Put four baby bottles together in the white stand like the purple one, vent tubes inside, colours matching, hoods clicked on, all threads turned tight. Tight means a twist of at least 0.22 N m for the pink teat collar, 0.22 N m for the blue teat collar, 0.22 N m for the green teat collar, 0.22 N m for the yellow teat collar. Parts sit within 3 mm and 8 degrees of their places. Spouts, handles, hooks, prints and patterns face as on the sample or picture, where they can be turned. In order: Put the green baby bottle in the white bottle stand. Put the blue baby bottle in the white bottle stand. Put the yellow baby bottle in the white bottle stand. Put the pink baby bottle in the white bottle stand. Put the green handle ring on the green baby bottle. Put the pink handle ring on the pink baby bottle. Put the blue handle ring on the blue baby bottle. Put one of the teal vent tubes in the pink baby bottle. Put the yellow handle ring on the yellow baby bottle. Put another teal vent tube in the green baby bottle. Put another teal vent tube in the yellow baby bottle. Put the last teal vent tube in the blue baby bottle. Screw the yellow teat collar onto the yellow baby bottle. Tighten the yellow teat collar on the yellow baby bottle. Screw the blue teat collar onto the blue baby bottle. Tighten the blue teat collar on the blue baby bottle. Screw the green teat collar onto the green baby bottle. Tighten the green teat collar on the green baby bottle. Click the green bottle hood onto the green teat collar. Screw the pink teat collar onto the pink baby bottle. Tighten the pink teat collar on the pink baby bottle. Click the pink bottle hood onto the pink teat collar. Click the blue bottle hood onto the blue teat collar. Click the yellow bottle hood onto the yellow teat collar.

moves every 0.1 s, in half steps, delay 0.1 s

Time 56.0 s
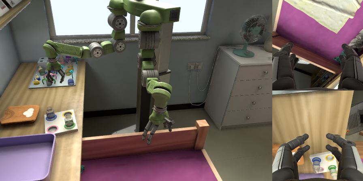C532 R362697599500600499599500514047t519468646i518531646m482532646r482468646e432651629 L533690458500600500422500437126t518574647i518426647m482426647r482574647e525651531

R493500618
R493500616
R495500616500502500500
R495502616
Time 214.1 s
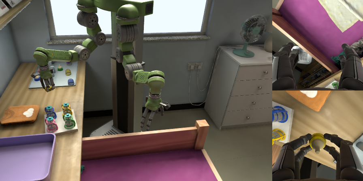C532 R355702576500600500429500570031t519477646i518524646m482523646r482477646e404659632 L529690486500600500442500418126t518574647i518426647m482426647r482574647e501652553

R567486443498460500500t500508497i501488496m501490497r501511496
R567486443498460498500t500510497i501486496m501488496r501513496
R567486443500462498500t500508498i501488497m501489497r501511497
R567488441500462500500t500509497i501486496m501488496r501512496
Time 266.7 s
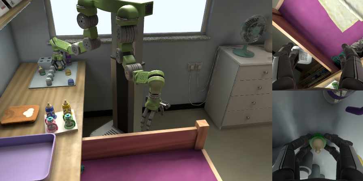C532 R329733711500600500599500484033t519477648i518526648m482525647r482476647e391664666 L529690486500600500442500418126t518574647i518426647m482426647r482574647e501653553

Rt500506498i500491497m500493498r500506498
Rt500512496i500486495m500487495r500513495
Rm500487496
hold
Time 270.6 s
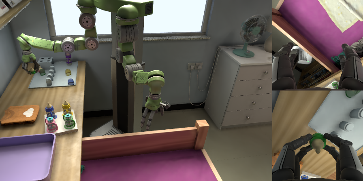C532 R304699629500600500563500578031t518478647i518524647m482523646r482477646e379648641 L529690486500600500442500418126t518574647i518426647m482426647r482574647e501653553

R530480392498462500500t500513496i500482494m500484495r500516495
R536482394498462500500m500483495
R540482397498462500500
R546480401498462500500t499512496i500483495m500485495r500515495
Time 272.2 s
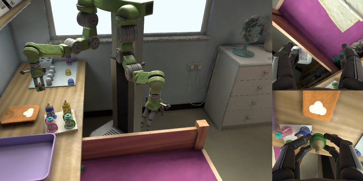C532 R355684549500600501455499589031t518478647i518524647m482523646r482477646e395638613 L529690486500600500442500418126t518574647i518426647m482426647r482574647e501653553

R591494435498460498500t500513496i501482494m501484495
R591502437498462498500m501483494r501516494
R589514439498464500500i501482494
R587530440498464500500i501482494r501516495
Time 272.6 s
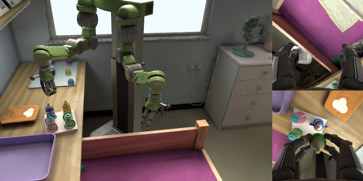C532 R372683536500600500434499575030t519478647i518524647m482523646r482477646e401636605 L529690486500600500442500418126t518574647i518426647m482426647r482574647e501653553

R583542442498464498500i501482494m501484495r501516495
R578552446498466498500
R572556449498470500500
R555558462498478500500
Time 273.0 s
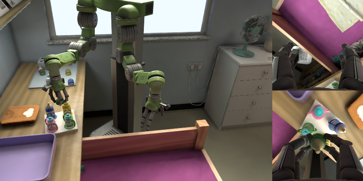C532 R393692522500600501414500552030t519478647i518524647m482523646r482477646e407639597 L529690486500600500442500418126t518574647i518426647m482426647r482574647e501653553

R536554477498486500500
R517542491496492500500
R506528498496494500500
R500514502498484498500t499511496i501484495m501486496r501514496
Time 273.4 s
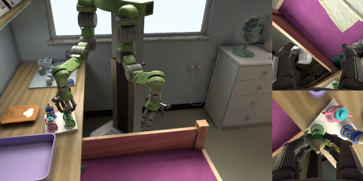C532 R402703516499600501409499541030t519478647i518524647m482523646r482477646e411643592 L529690485500600500442500418126t518574647i518426647m482426647r482574647e501653553

R498502502500468498500t499510497i501487496m501489497r501511497
R498498502500442500500i501487496m501489497r501511497
R500500502498424500500i501486496m501488497r501512497
R500500504498434500500t500512496i501484495m501485495r501514496
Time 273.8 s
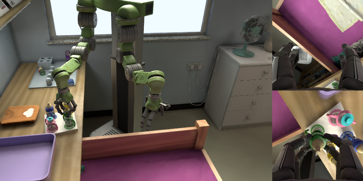C532 R402705516500600500403500524031t519478647i518524647m482523646r482477646e411643592 L529690486500600500442500418126t518574647i518426647m482426647r482574647e501653553

R500498504500454500500t500513496i501482495m501484495r501516495
R500496504500476500500t500513495i501481494m501483494r501516494
Ri501481494m501483494
Ri501481494m501483495r501516495
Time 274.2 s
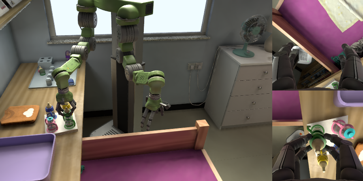C532 R402705516500600500402500480030t519478647i518524647m482523646r482477646e411641593 L529690486500600500442500418126t518574647i518426647m482426647r482574647e501653553

Rt499509497i501487496m501488496r501511497
Ri501487496m501488496r501511497
Ri501486496m501488496r501511497
R500498504i501486496m501488497r501511497
R500498506
hold
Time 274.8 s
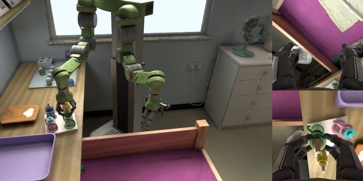C532 R402705516500600500402500480031t518478646i518524647m482524646r482477646e411641593 L529690486500600500442500418126t518574647i518426647m482426647r482574647e501653553

hold
hold
R502506506488500503500
R503512510476500504500
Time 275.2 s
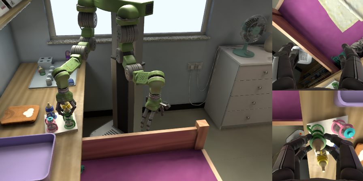C532 R402705516500600500402500481031t518478646i518524647m482524646r482477646e411642593 L529690486500600500442500418126t518574647i518426647m482426647r482574647e501653553

R505514516468500504500t500510497i501485496m501487496r501512497
R503508514468500504500
R499506510480500502500t500511497i501485496m501486496r501513497
R498504502i501484495m501486496r501513496
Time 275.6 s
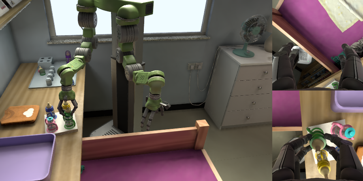C532 R403707517498598479402494481031t519478646i518524647m482524646r482477647e413651607 L529690486500600500442500418126t518574647i518426647m482426647r482574647e501653553

R498504494i501484495m501486496r501513496
R499502490506500498500i501484495m501486496r501513496
R499502492518500497500
R498502496528500496500t499509497i501486496m501488496r501511496
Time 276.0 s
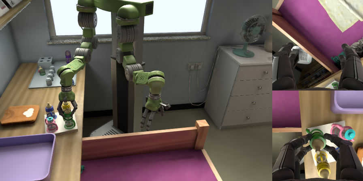C532 R402708516498598480402494481031t519478647i518524647m482523646r482477647e412652607 L529690485500600500442500418126t518574647i518426647m482426647r482574647e501653553

R500504498530500496500t499510497i501485496m501487496r501512496
R500508502524500498500i501486496m501488496r501511496
R500504504514500499500i501486496m501488496r501511497
R502500504i501486496m501488496r501511497
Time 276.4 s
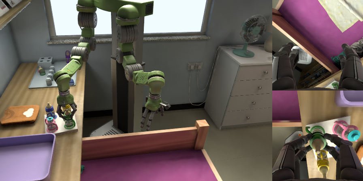C532 R402710516500600499402500481031t518478647i518524647m482524646r482477646e411644594 L529690485500600500442500418126t518574647i518426647m482426647r482574647e501653553

Ri501486496m501488496r501511497
hold
hold
R500500502
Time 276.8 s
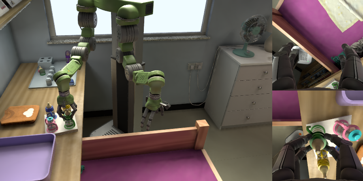C532 R402710516500600500402500481031t518478647i518524647m482524646r482477646e411643593 L529690486500600500442500418126t518574647i518426647m482426647r482574647e501653553

R500502502
R500508504
R500510506500504500500
R500512506500530500500i501485496m501487497r501512497
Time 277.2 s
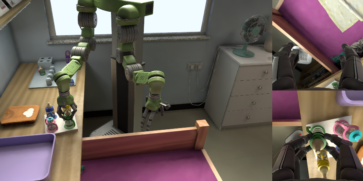C532 R402711516500600500402500481031t518478647i518524647m482524646r482477646e411644593 L529690486500600500442500418126t518574647i518426647m482426647r482574647e501653553

R500510504500560500500t500511496i501484495m501485496r501513496
R500510504500588500500t500513496i501482494m501483495r501515495
R500510504500604500500i501481494m501482495r501516495
R500510504500612498500i501481494m501482495r501515495
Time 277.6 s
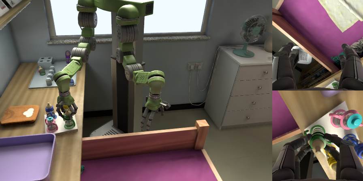C532 R402711516500600499404500529030t519478647i518524647m482524646r482478646e411646593 L529690486500600500442500418126t518574647i518426647m482426647r482574647e501653553

R500510504500614498500i501481494m501483495r501515495
R500510504500614500500i501481494m501483495r501515495
R502510504502614500500
R502510504502612500500
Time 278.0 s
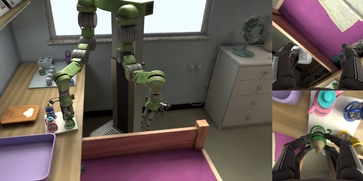C532 R402711516500600499456500590030t519478647i518524647m482523646r482478646e411649593 L529690486500600500442500418126t518574647i518426647m482426647r482574647e501653553

R502510504500612500500
R500510506500614500500
R500510506500614498500
R502510504500614498500
